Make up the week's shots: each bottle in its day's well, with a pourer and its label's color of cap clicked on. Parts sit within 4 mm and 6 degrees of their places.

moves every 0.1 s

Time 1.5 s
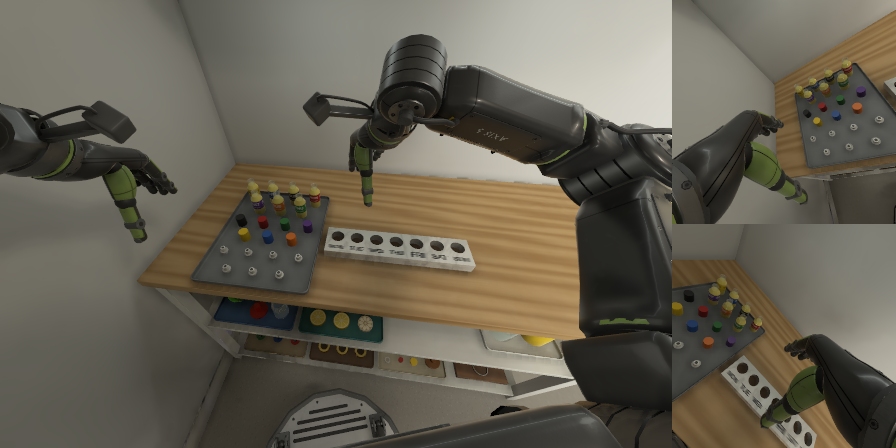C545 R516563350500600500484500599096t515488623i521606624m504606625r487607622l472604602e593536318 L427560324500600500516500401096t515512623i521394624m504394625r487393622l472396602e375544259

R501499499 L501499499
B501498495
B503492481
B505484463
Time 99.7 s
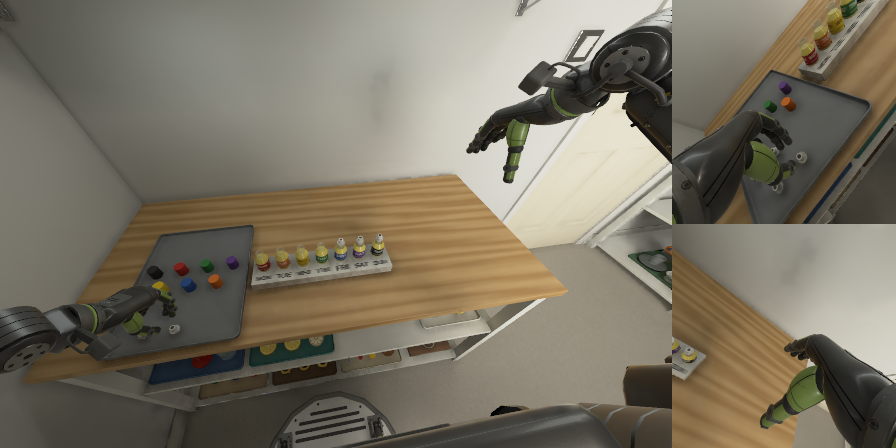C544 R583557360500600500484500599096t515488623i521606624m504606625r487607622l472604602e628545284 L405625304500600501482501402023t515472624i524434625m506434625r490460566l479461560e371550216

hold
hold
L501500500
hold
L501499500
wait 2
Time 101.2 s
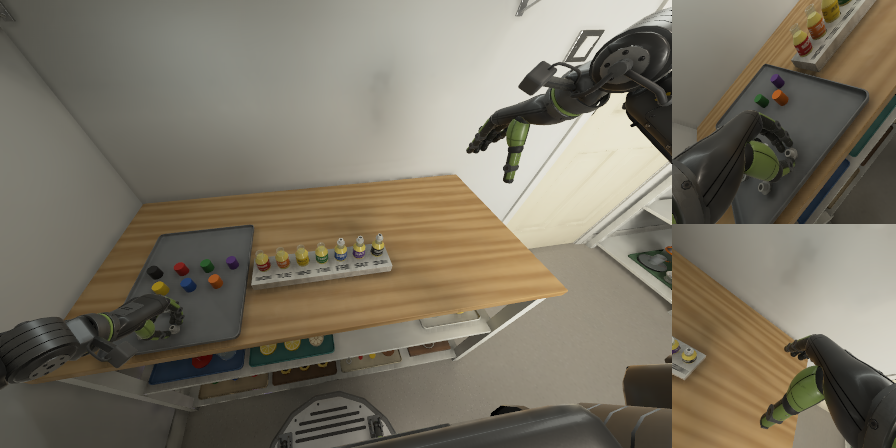C544 R583557360500600500484500599096t515488623i521606624m504606625r487607622l472604602e628545284 L405634304500600500482501402013t515467624i524439625m506439625r490460566l479461560e370552219

Lt500496500
Lt500497499i499501499m500501499
Lt500492498i499503499m500503499r500499498l500500498
Lt501487495i499506498m500506497r500500497l501500497
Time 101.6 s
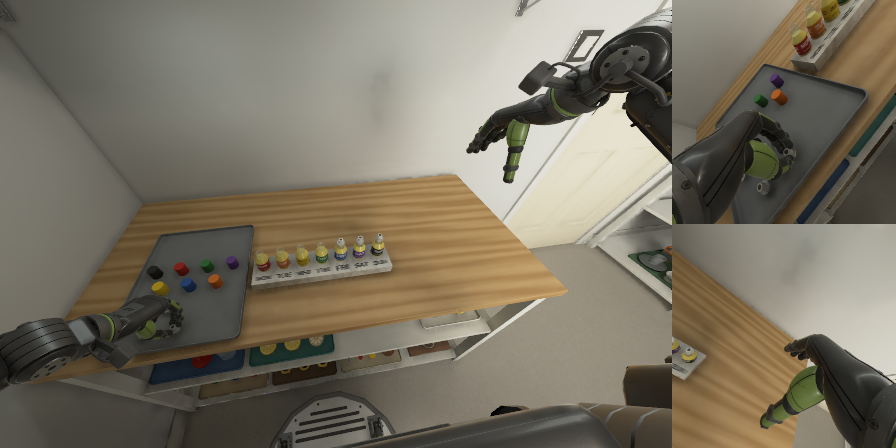C544 R583557360500600500484500599096t515488623i521606624m504606625r487607622l472604602e628545284 L406634304500600501482501402006t515463624i524441625m506442625r490460565l479461559e370552220

Lt501487496m500507498
Lt501489496i499507498r500500497l501499497
Lr500500497
L501498501l500500498
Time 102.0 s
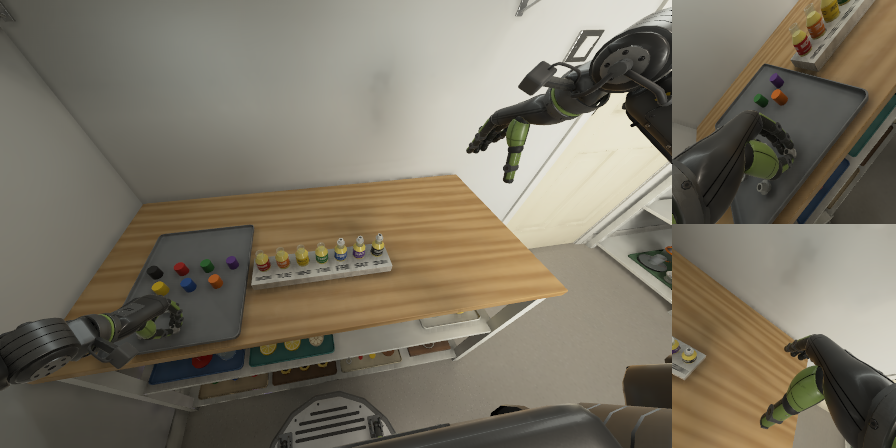C544 R583557360500600500484500599096t515488623i521606624m504606625r487607622l472604602e628545284 L406634304500600500482500402004t515462623i524443625m507443625r490460561l479460555e370552219

L509492506m499506497r500500497l500500498
L519484511
L532482518r500499497l500499498
L542483524
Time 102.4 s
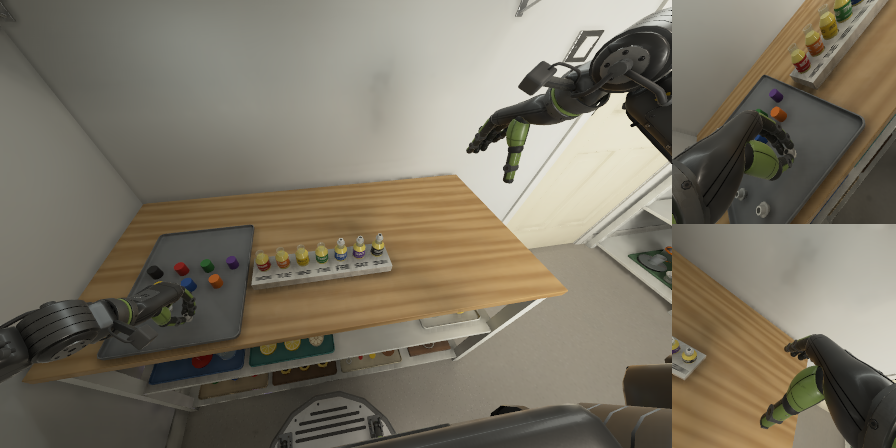C544 R583557360500600500484500599096t515488623i521606624m504606625r487607622l472604602e628545284 L416628310500600500482500402004t515462623i524443625m506443625r490460558l478460553e370554225

L546484527e501509550
L546484527r500499499l500499498e504506553
L545484526e509507554
L546485525e514506556
